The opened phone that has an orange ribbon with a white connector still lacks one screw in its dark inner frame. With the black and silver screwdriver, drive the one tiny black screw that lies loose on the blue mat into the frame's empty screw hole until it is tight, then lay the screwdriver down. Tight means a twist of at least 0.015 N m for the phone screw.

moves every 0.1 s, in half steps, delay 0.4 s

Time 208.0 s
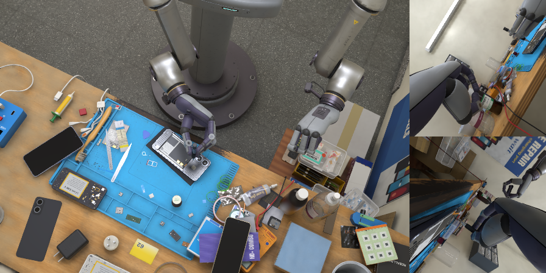C568 R509769345488508401599507488005t516539637i523561638m505561637r488559634 L578760339486570430564560547000t516458612i523444613m506468581r489472572

R501512502i498479490m500491495r499496498 Lt500502501i500498502m500501495r500501496
Li500498501m500500499r500500499
R501512502502500499500 Lm500499503r500500503
R501512502502506499500 Lt500500499i500500499m500499506r500499505
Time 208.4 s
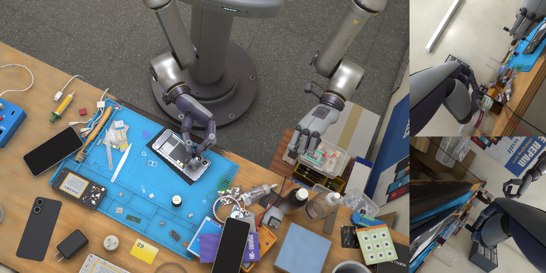C568 R509769346488508401599507488005t516539637i523561638m506561637r488559634 L578760339486570430564561547000t517456611i523446611m505467585r489472575

R504512503502516499500 Lt501495497i500504497m500499506r500499505
R505512502503526501500 Lt501491496i499508495m500500501r500500501
R505512502503530501500 Lt501493497i499506496m500500496r500500496
R505512502503522501500 Lt501498499i500502499m500501495
